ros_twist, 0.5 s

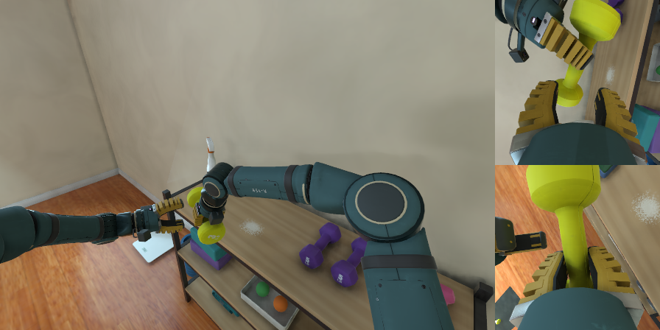R 635 89 215, 35 29 -89, 37 -92 -15, 28. L 648 172 222, 38 -92 -12, -10 9 -99, 53. Camera 102 -5 676, 88 -5 -47, -6 -100 0

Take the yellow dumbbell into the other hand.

right_twist: {linear: {x: 0.000, y: 0.000, z: 0.000}, angular: {x: 0.00, y: 0.00, z: 0.00}}
right_gripper: {position: 0.005}
left_twist: {linear: {x: 0.019, y: -0.043, z: 0.005}, angular: {x: 0.12, y: -0.28, z: -0.05}}
left_gripper: {position: 0.052}
